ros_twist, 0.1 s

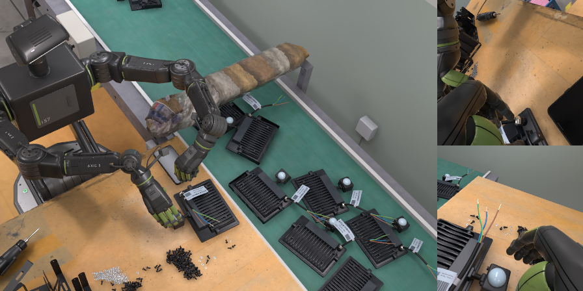R 652 137 828, 17 32 -93, 98 -13 13, 64, tips 15 7 125, 21 86 126, 4 86 125, -12 88 122, -27 89 109. L 574 249 833, 18 -1 -98, 8 100 1, 18, tips 15 -24 124, 15 -69 126, 7 -44 74, -10 -40 66, -21 -39 60. Camera 1385 -316 2331, -46 39 -80, 58 81 6

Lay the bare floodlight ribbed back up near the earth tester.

right_twist: {linear: {x: 0.009, y: 0.009, z: -0.052}, angular: {x: 0.00, y: 0.00, z: 0.00}}
right_gripper: {position: 0.064}
right_thumb: {thumb_x: 0.000, thumb_y: 0.000, thumb_z: 0.000}
right_index: {index_x: 0.000, index_y: 0.000, index_z: 0.000}
right_middle: {middle_x: 0.000, middle_y: 0.000, middle_z: 0.000}
right_ring: {ring_x: 0.000, ring_y: 0.000, ring_z: 0.000}
right_little: {little_x: 0.000, little_y: 0.000, little_z: 0.000}
left_twist: {linear: {x: 0.001, y: 0.002, z: -0.062}, angular: {x: -0.01, y: 0.01, z: -0.09}}
left_gripper: {position: 0.018}
left_thumb: {thumb_x: 0.000, thumb_y: 0.000, thumb_z: 0.000}
left_index: {index_x: 0.000, index_y: 0.000, index_z: 0.000}
left_middle: {middle_x: 0.000, middle_y: 0.000, middle_z: 0.000}
left_ring: {ring_x: 0.000, ring_y: 0.000, ring_z: 0.000}
left_little: {little_x: 0.000, little_y: 0.000, little_z: 0.000}
